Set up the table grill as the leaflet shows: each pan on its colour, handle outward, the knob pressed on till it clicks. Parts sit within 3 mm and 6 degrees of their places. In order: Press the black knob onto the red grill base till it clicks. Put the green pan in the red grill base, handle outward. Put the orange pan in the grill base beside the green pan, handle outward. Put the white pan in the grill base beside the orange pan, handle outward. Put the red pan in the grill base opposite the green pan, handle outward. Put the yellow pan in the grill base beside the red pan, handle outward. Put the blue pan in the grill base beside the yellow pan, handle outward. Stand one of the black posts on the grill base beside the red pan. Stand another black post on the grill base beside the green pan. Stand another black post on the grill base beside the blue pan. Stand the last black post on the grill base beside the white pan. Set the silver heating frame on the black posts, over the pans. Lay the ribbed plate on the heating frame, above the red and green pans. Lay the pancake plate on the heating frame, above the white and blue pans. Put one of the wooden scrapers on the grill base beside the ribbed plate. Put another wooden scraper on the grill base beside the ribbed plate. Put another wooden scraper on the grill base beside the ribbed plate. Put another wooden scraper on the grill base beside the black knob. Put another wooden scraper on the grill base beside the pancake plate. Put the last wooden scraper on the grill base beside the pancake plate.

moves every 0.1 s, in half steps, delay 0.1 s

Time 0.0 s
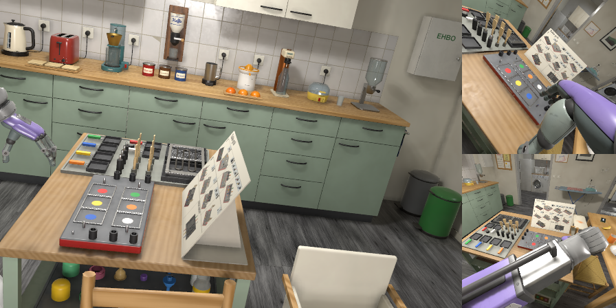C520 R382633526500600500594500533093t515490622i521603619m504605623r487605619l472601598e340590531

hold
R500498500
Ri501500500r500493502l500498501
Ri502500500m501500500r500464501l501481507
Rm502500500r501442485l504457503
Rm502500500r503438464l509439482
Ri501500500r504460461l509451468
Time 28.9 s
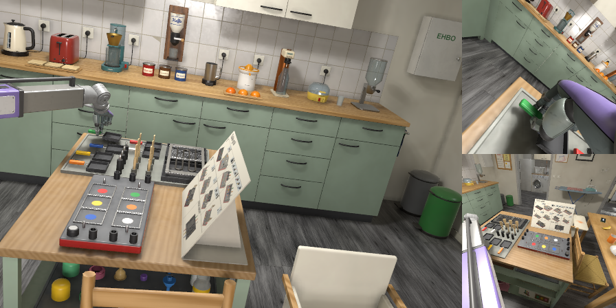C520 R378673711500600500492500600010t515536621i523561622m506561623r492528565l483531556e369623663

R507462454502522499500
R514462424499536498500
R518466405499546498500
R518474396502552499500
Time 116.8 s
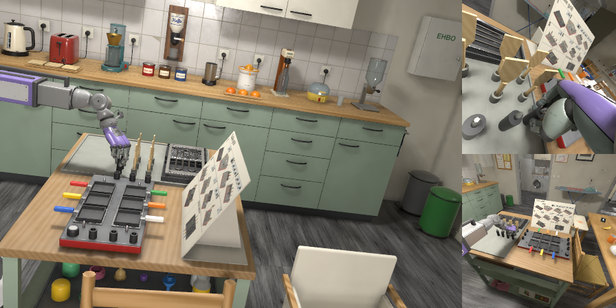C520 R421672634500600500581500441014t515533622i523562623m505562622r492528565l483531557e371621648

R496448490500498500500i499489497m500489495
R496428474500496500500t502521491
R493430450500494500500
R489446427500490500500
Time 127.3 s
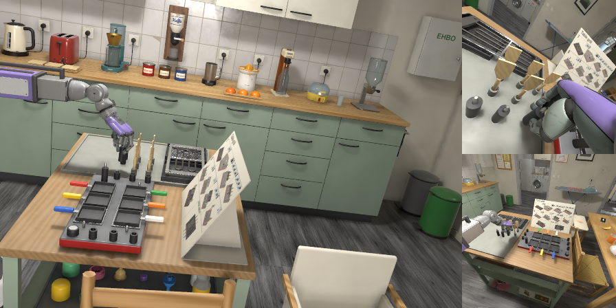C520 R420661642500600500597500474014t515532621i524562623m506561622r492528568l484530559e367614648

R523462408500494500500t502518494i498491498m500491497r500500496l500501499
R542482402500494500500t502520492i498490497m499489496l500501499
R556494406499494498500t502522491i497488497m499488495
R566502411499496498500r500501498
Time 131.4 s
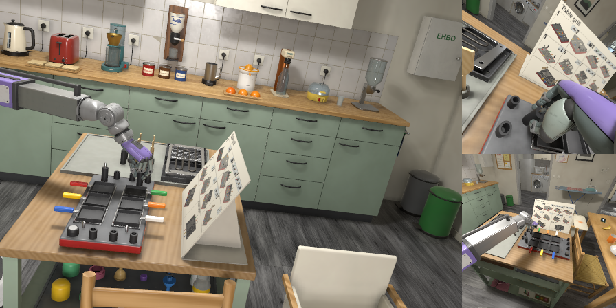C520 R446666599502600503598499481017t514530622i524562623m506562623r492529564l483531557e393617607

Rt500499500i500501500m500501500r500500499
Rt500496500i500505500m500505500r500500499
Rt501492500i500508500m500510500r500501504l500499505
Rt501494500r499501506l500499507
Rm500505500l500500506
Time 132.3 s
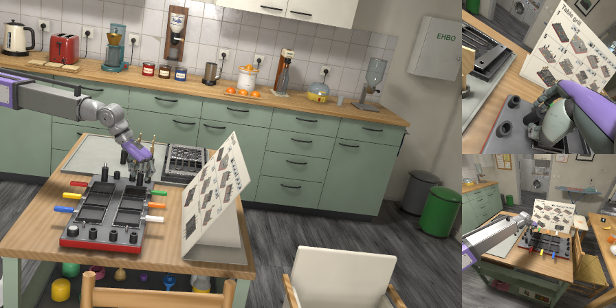C520 R446666599502600503598499481034t515523622i524571623m506572623r492530572l482531565e393617607

R497496500t500501500r499501503
R497494500
R499486498r500500502
R500468500
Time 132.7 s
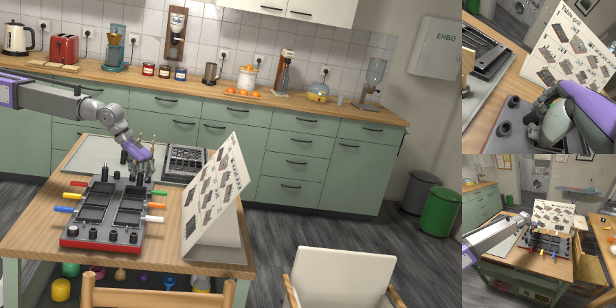C520 R446666599502600503598499481033t515523622i524571623m506572623r491532577l482532570e393617607

R498452501t500499500i499501500
R495442504
R483440517500496500500l500500501
R462446541501492502500
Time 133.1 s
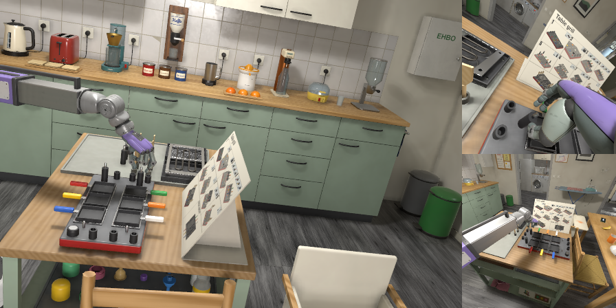C520 R446657600502600503598498481034t515523622i524572623m506572623r491531578l482532570e393609607

R442456564500488500500
R432474578498486501500
R429488583498484501500
R430496587498482501500
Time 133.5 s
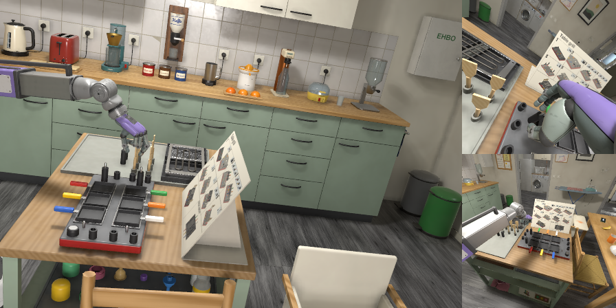C520 R435648612502600503599499489034t515523622i523572623m506572623r491531579l482532571e382602616

R436502591500480500500
R444508597501478502500
R456514602500476503500
R472520604498476501500
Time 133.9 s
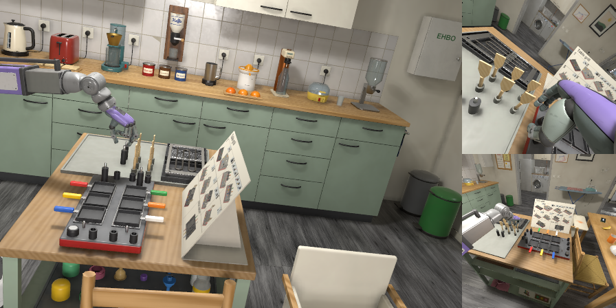C520 R422649631501600502600499503034t515523622i523572623m506572623r491531579l482532571e369603630

R487526604498476501500
R501536598500478500500
R506542577500482500500
R503544543501490502500
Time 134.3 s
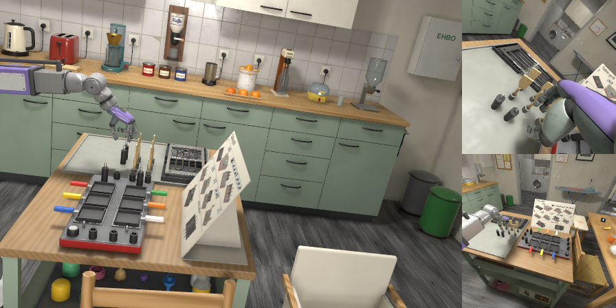C520 R418655653501600500598499520034t515523622i523572623m506572623r491531579l482532571e367607645

R502534514501496502500
R500516503
hold
hold
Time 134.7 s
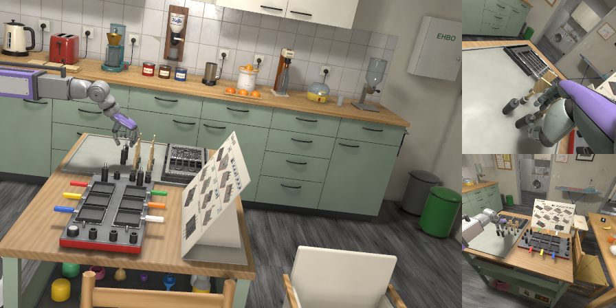C520 R419662659500600500597500525034t515523622i523572623m506572623r491531579l482532571e368613649

R499500498
hold
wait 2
R500500497
hold
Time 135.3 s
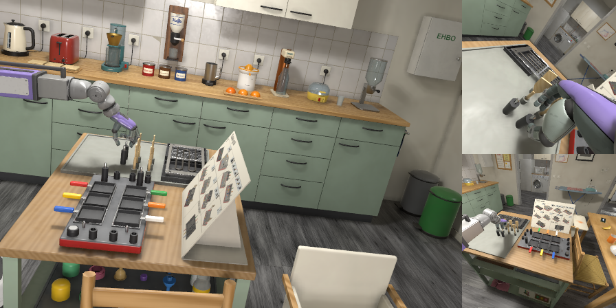C520 R419662659500600500597500525034t515523622i523572623m506572623r491531579l482532571e368613649

hold
hold
R498516501
R497534500499500498500t500501500m500499500
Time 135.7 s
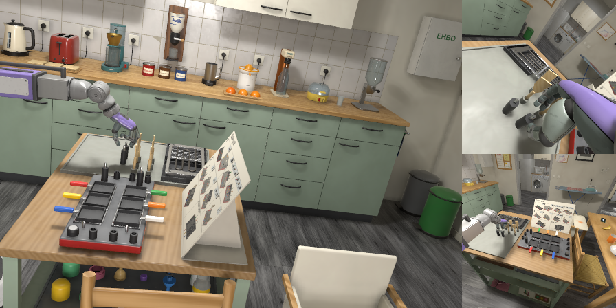C520 R419662659500600500597500525034t515523622i523572623m506572623r491531579l482532571e368613648

R499542498t500503500m500498500r500500499
R499540498t501508499i500497500m500496499r500499496l501500498
R500526500t500500501i500501500m501500500r500500499l501500500
R498512501t500498500i500499500
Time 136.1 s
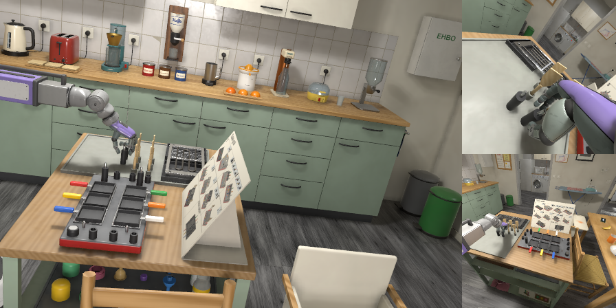C520 R419671659500600500597500525028t515527621i523571623m506569622r491531577l482532569e368620649

Rr500500501
R499500498m500501500l500501501
Rt500502500m500498500
R499498498t500505500i500497500m500495500
hold
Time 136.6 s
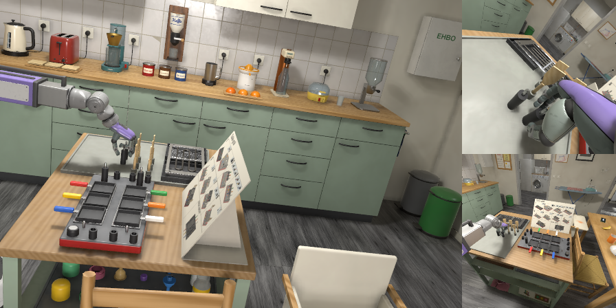C520 R419672659500600500597500525032t515524622i523571623m507571623r491531578l482532570e368622649

Rt500504500i500496500m500495500
Rt500504500i500496500m500495500
Ri500496500m500495500
Rt500504500i500496500m500495500
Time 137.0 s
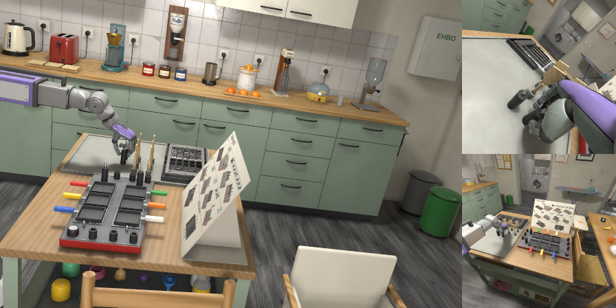C520 R419672659500600500597500525021t515530622i523567623m507564623r491531578l482532570e368622649

Rt500499500i500496500m499500500
Ri500496500
Ri500496499
Rt500506499i500499500m500497499
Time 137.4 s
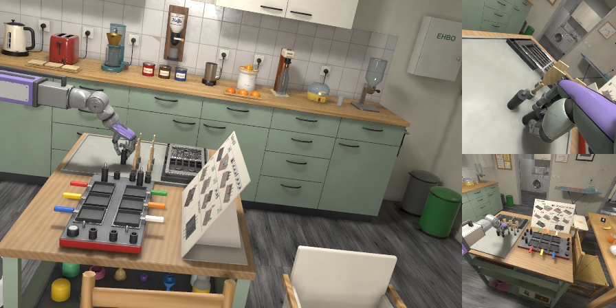C520 R419672659500600500597500525018t515529622i523562623m506563623r491531578l482532570e368622649

Rt501514496i500497499m500493498r500499496l501499498
Rl502499496
Ri499494499m500493498r500499496
Rt501513496i498492499m500492497r500499496l502500496
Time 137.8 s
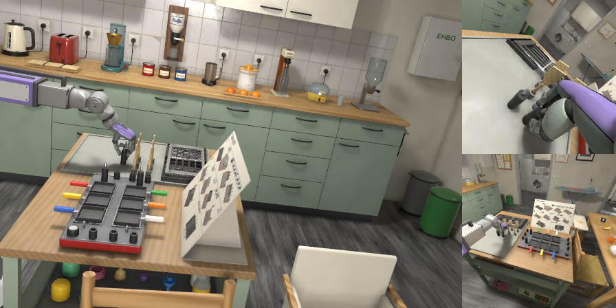C520 R419672659500600500597500525015t515532622i524562623m506562623r491531576l482532568e368622649

Rt502515495i498491498m500491496r500499496l501499496
Rr500499496l501499496
R499494498t502516494i499493498r500499496l501499496
R495476494500502500500r500499496l501500496
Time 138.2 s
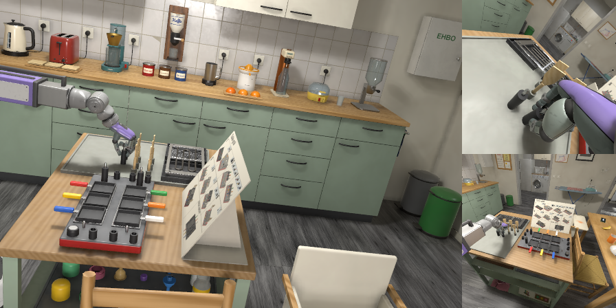C520 R419672659500600500597500525014t515532622i523561623m506561623r492530572l483531563e368622649

R491458484500504500500r500499496
R476450457500508500500r500499496l500500498
R462450429500514500500r500500496l500500498
R452462412500518500500t502516494i499492498m499491496r500500496
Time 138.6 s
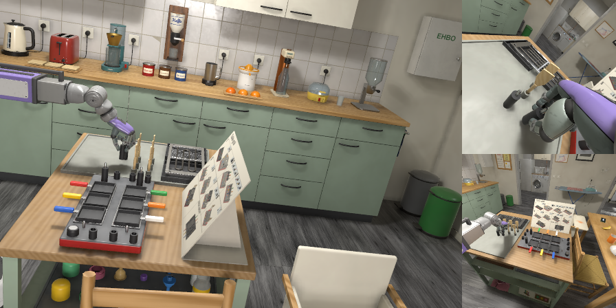C520 R417665654500600500598500522014t516532622i524562623m507561623r492528568l484530559e365616646

R448472404500522500500t502519493i498490498m499490496l500501499
R450480400500524500500t502521491i498489497m499489495r500500497
R453486400500524500500t502522491i498488497m499488495
R456492395498524501500
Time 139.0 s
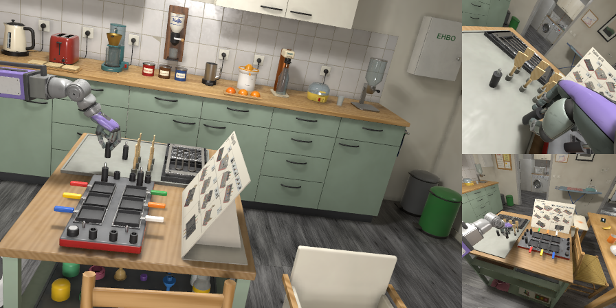C520 R407658635501600500600499507014t516532622i523562623m506561623r492528565l483531557e354611633

R463494394498524501500
R473494390498526501500
R483494390498526501500
R495496388498526501500
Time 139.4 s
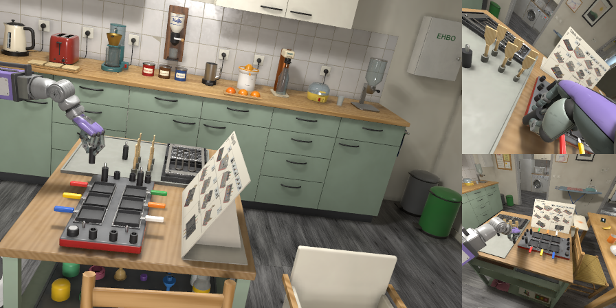C520 R399657612501600500599499489013t515532622i524560622m505560622r492528564l483531556e347610619

R505496387498526501500
R515496389500526500500
R520494389499524498500
R527496391497522500500
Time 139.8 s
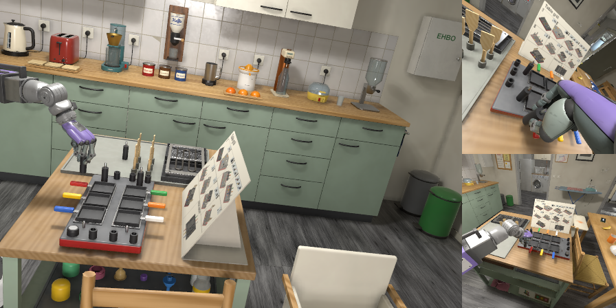C520 R399656589500600501595500470013t515532622i524560622m505560622r492528564l483531556e349609604

R531496393497522500500
R536496392498522501500
R537496393498520501500
R540498394499518498500
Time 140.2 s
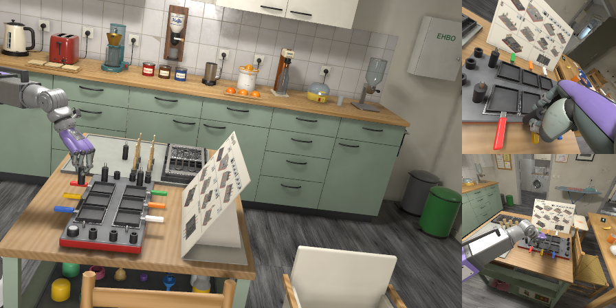C520 R406655566500600501589501455013t515532622i524560622m505560622r492528564l483531556e358608587

R540498396499518498500
R538500395497518500500
R538502395497518500500
R537504399499516498500
